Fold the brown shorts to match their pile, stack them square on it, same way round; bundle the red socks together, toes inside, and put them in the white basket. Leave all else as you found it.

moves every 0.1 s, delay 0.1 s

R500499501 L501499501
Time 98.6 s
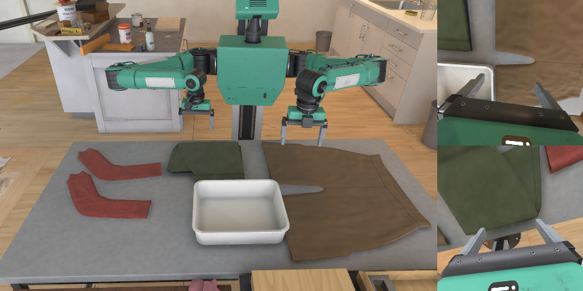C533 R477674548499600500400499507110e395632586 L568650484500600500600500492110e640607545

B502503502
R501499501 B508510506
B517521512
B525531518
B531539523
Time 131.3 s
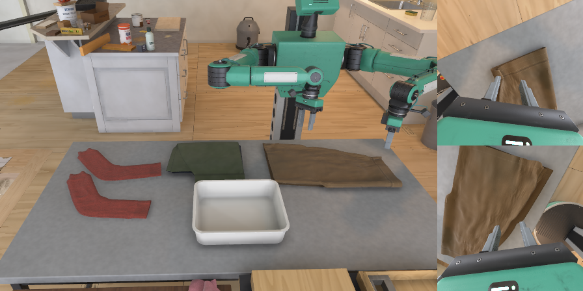C533 R593675554495598479443515581043e502623574 L665676522498600491447491416042e737624589

R537501488498483504500 L501501483501517499500
R537501488498484504500 L502502483501517499500
R536501487497484503500 L503502483501516498500
R536502487497484503500 L502501483501517498500
R535502487498484504500 L501501483501517499500
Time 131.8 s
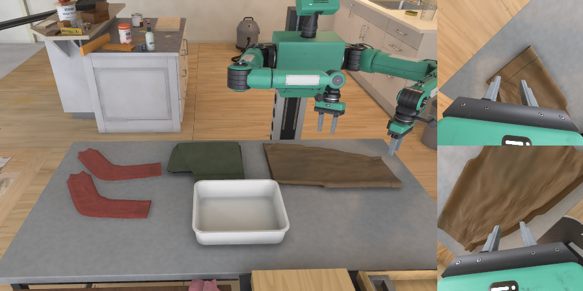C533 R613676546496596474421513559043e521622566 L667677512498600494424495436042e732626584

R536503487498483504500 L501502483501517499500e486501490
R536503487498483504500 L501503483501517499500e485500490
R535504487498484503503 L501503483501517499503
R534505486498484503500 L501504484501516499500
R534505485497483504500 L500504484501517499500
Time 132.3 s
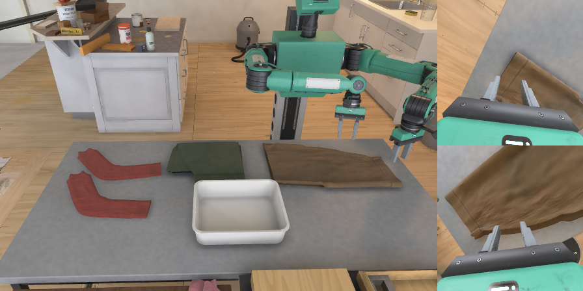C533 R630678539497596471407508536044e540622563 L668679504498600497409497460045e725626579

R535506485497483504500 L500505484501517499500
R534507485498484503500 L501505484501517498500
R533508485498484503500 L501507485501517498500
R531509484498487503500 L500508486500514499500
R530511484498492502500 L499510487500508500500
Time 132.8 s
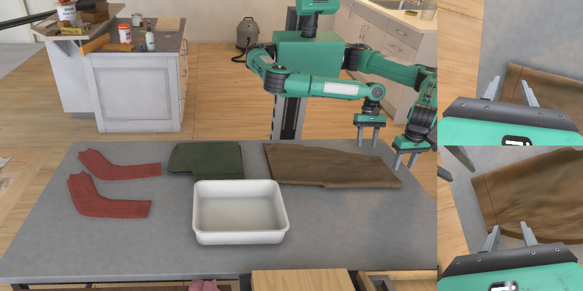C533 R648682531499594467400501506046e558624563 L668682495500600500401500490045e717628575

R527512485499496500500 L499510489
R523512487 L498510492
R518510488 L498509495
R515509490 L498508498
R511508492 L499506500
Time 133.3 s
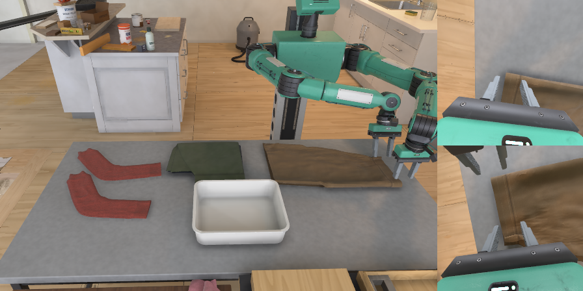C533 R662689522500594466400500498046e573629565 L668688489500600501400500497045e711632572

R508506494 L498505500
R504503497
R501501499 L499500501e496498499
hold
hold
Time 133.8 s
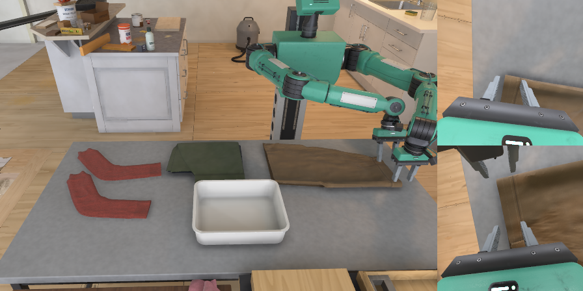C533 R666692519500594466400500498046e578631567 L668691488500600501400500497045e710633571

hold
hold
hold
R498499501 L498499502
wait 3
R499501502500500501500 L499499502
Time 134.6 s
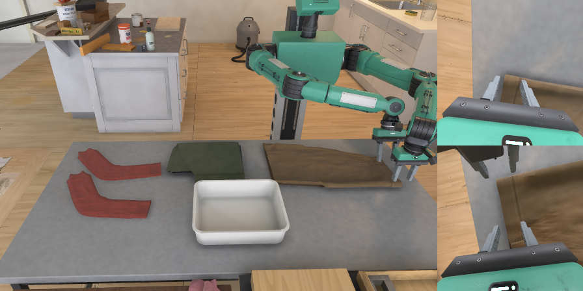C533 R666692519501594466400500498046e578631567 L667691489500600501400500497045e710632572

R499504503500500502500 L498499503
R499506504500500503500 L498499504500501500500
R498507504499500503500 L499498506
R498508505499500503500 L499499507500500501500
R498508505500500503500 L499499507
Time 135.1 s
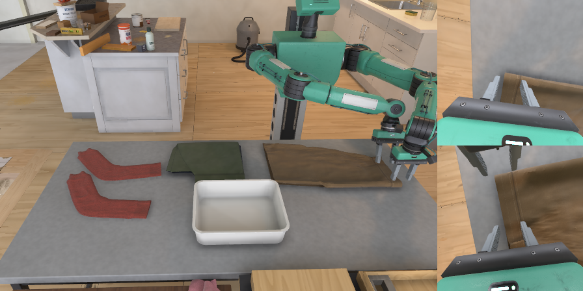C533 R666695520497594466400496498046e580632567 L667691490500600501400500498045e712632572

R499506504500500503500 L498500508499500502500
R499505503500500503500 L498500507
R499502504 L499501507500500501500
R499500505 L498502507500500501500
R498499506 L499503507500500501500
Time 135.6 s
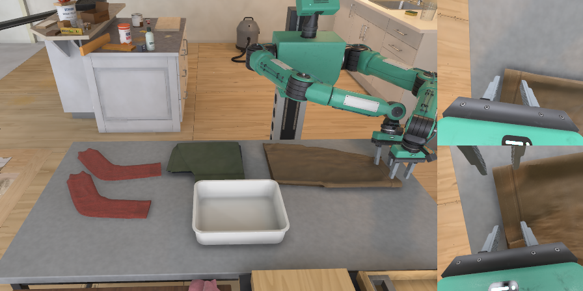C533 R666699522492594466400491498046e582634568 L667691493497600500400497497045e716633574

R499499508 L499503506500500501500
R499498508 L499503506500500502500
R499498509 L499504505
R499499509 L499505504500501501500
R499499509 L499505504500501501500
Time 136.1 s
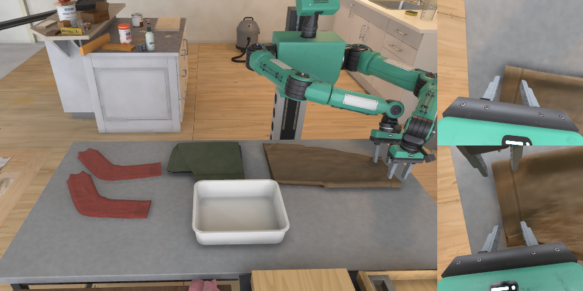C533 R666698526492594466400491498046e581633568 L667694496495600500400495497045e719635575

R498499509 L499505503
R498499509 L500505503500500501500
R499499509 L499504502500500501500
R499499508 L500503501499500501500
R499499507 L499503501499500501500
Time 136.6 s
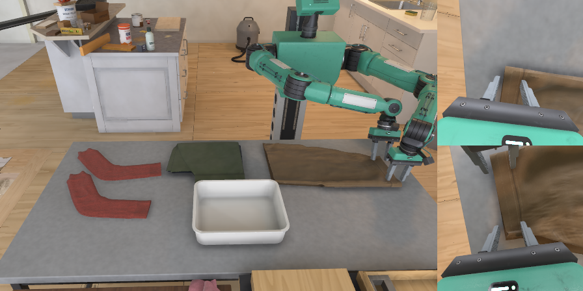C533 R666699530492594466400491498046e580632567 L667697497493600500400493498045e720637576

R499499506 L499502501500500501500
hold
L499499501
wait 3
R499500501 L499500501
R499501500 L499501501
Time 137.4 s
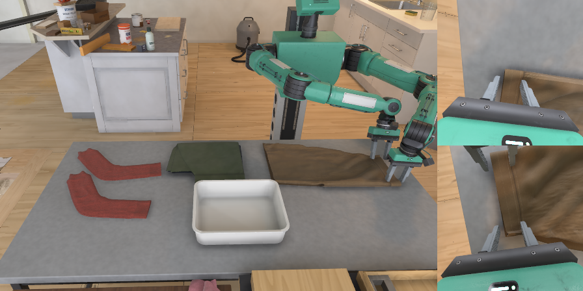C533 R666699532492594466400491498046e580632567 L667698497492600500400492498045e721638576

R499502500 L499502501
R499502500 L499502501
R499501500 L499502501
R498501500 L499502501
R498502500 L499502501
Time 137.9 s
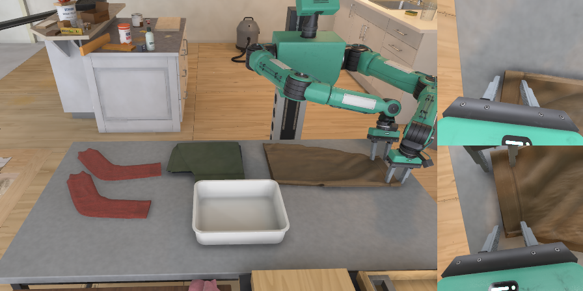C533 R666700531492594466400491498046e580633567 L667700497491600500400491498045e721638576

L499502501
R499501500
L499502501
R499502500
hold
L499502501
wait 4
R498501500500500500495 L499503501500500499495
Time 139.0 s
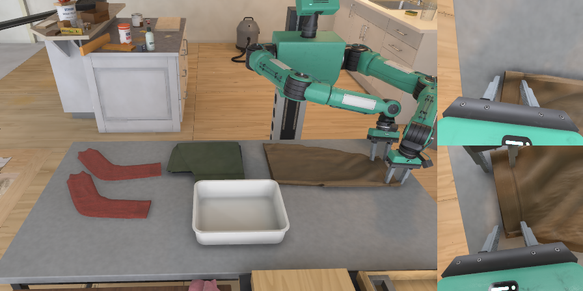C533 R666700531492594466400491498046e580633567 L667700497491600499400491498045e720639576

R497501499 L498503501500500500500
R497502500500500500495 L496502501500500500492
R496502500 L497502501500500501500
R496502500500500501493 L497502501500500501493
R496501500 L497503501
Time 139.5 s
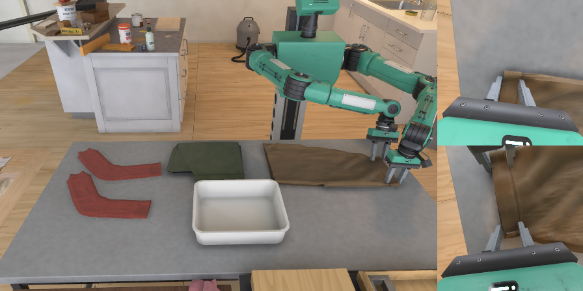C533 R665700531491593466401490498036e580633567 L666700497490600499401490498036e720639576

R497502500500500501497 L496503501501500501496
R496502500500500502500 L496502501501500502500
R496502501500500502494 L497502501500500502496
R496502501500500502500 L497502501500500502500
R496502501500500502496 L497503501500500502494
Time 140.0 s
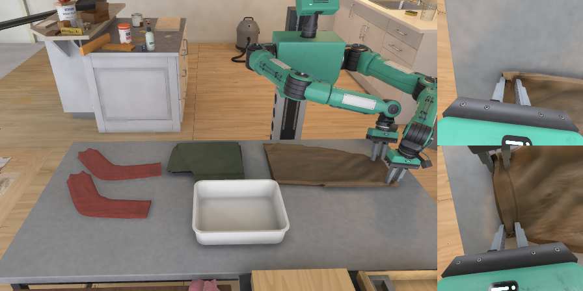C533 R663700531488593465401487498021e580633567 L664700497487599499401487498022e721640576

R496502501500500503500 L496502501500500502500
R496502501500500503494 L496502501500500502496
R496502501500500503500 L496502501500500503500
R496502501500500503495 L496502501500500503495
R496502501 L496502501500500503500
